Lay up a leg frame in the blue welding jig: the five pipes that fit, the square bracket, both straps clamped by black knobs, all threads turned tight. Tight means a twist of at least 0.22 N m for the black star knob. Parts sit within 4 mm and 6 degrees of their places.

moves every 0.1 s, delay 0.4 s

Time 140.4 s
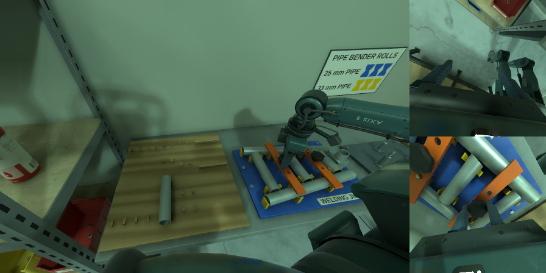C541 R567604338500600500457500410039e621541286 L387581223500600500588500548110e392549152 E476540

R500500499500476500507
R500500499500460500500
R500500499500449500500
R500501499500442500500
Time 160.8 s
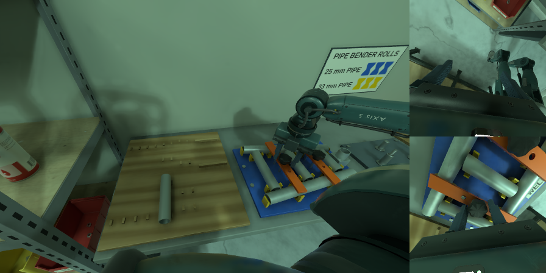C541 R567603338500600501584500446046e621537286 L387579223500600500588500548110e392549153 E476540

R500500500500441500500
R500500500500441499500
R500500500500441499500
R500500500500442500500
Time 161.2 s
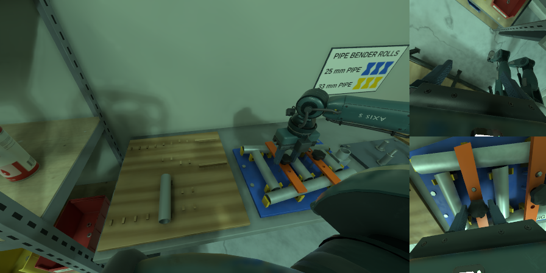C541 R567603338499600501597500525046e621536286 L387579223500600500588500548110e392548153 E476540

R500500500500442500500
R500500500500442500500
R500500500500441500500
R500500500500441500500
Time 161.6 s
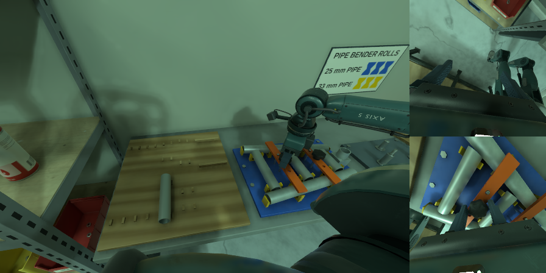C541 R567603338500600501545499589046e621537286 L386579223500600500588500548110e391548153 E476540

R500500500500442500500
R500500500500442500500
R500500500500444500500
R500500500500453499500
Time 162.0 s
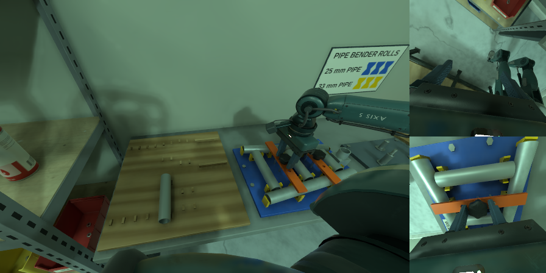C541 R567602338500600501464499593046e621537286 L387579223500600500588500548110e391548153 E476540

R500500500500466499485
R500500500500487500500
R500500500500509500500
R500500500500532501500
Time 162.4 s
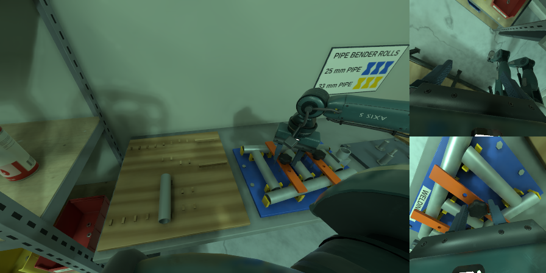C541 R567603338499600501408499539046e621536286 L386579223500600500588500548110e391548153 E476540

R500500500500547501500
R500500500500555501500
R500500500500557501500
R500500500500557501500
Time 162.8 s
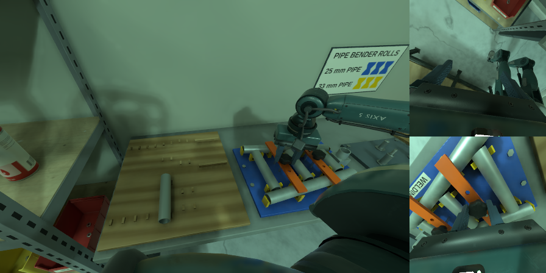C541 R567603338500600501405500531039e621536286 L386579223500600500588500548110e391548153 E476540

R500500500501557501500
R500500500501557501500e501502498 Le501500500
R500500500501557501500
R500500500501557501500
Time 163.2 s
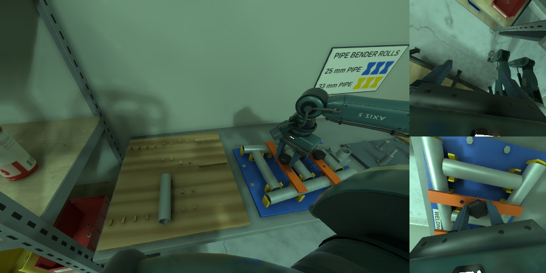C541 R567603338500600500454500589039e621536286 L387579223500600500588500548110e392548153 E476540

R501500499501557500500
R501500499501557500500
R500500499500557500500
R500500499500557500500
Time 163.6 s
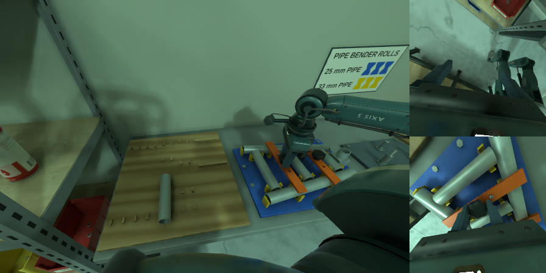C541 R567603338500600500533500594039e621538286 L386579223500600500588500548110e391549153 E476540

R500500499500557500500
R500500499500557500500
R500500499500557500500
R500500498500557500500
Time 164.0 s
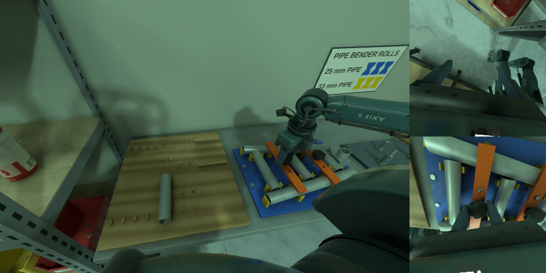C541 R567603338499600500591500541039e621537286 L387579223500600500588500548110e391549153 E476540

R499500499500557500500
R499500499500557500500
R499500499500555500500
R499500499500542501500
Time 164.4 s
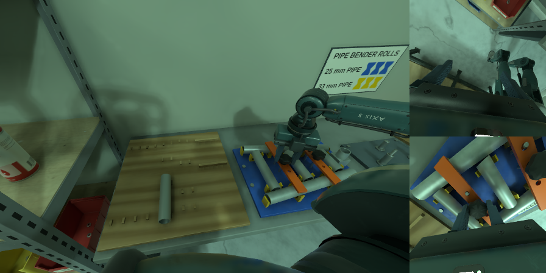C541 R567603338500600501592501462039e621537286 L386579223500600500588500548110e391549153 E476540

R499500499500526501500
R499500499500513500500
R499500499500506500500
hold
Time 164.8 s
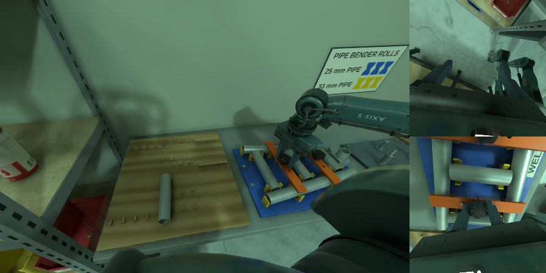C541 R567603338500600501539501408039e621537286 L386579223500600500588500548110e391549153 E476540

hold
R499500499500502500510
R499500499500502500509
R500500500
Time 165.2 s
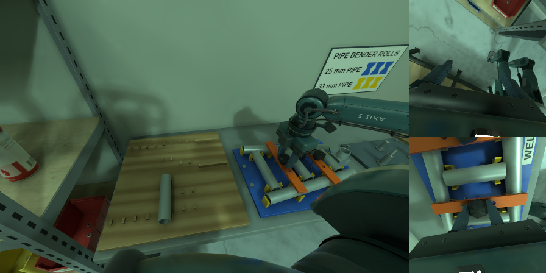C541 R567603338500600501525501403039e621537286 L386579223500600500588500548110e391549153 E476540

hold
R501495501500500501540
R500485500500500500540
R500472499500500500540
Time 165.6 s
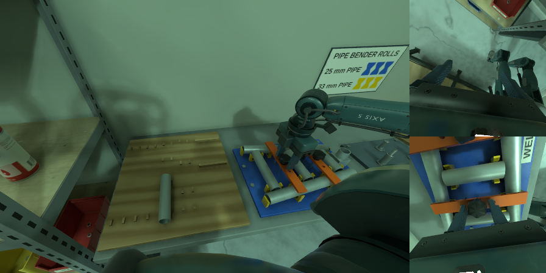C541 R567603338500600501524501403048e621537286 L387579223500600500588500548110e392549153 E476540

R500461497500500500540
R502453492500500500540
R503450486500500500533
R504453481
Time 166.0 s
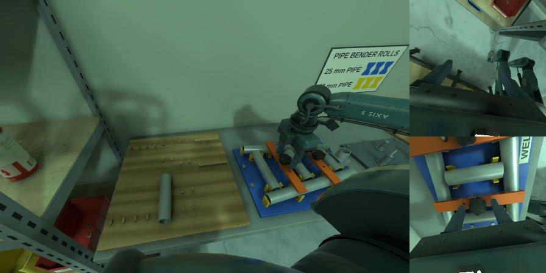C541 R567599338500600501524501403064e621536285 L386579223500600500588500548110e391549153 E476540

R504458479
R503466480
R503475485
R502485490
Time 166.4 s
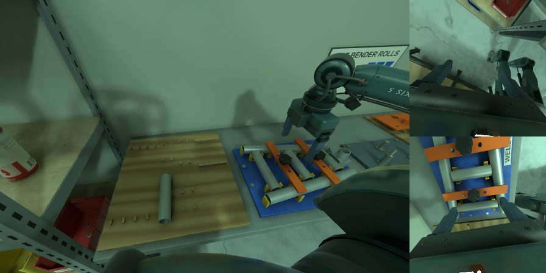C541 R568579334499600501524501403100e622533282 L387579223500600500588500548110e392549153 E476540

R501493496
hold
hold
hold
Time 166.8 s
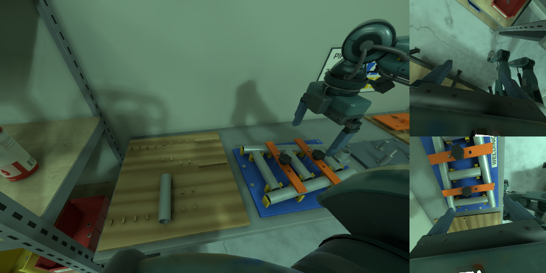C541 R569566327499600501524501403110e624530277 L387579223500600500588500548110e392549153 E476540

hold
hold
hold
hold
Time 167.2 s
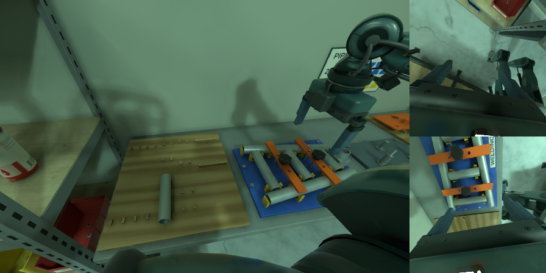C541 R569565326499600501524501403110e624530277 L387579223500600500588500548110e392549153 E476540

hold
hold
hold
hold
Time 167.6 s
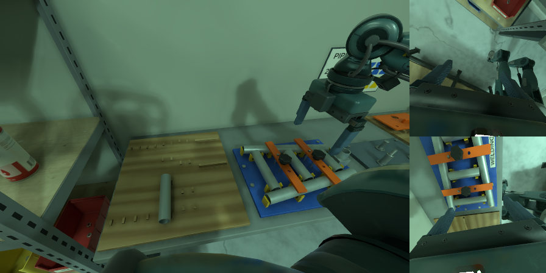C541 R569565326499600501524501403110e624530277 L387579223500600500588500548110e392549153 E476540

hold
hold
hold
hold
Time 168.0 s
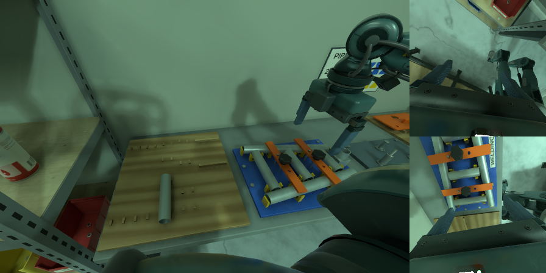C541 R569565326499600501524501403110e624530277 L387579223500600500588500548110e392549153 E476540

done
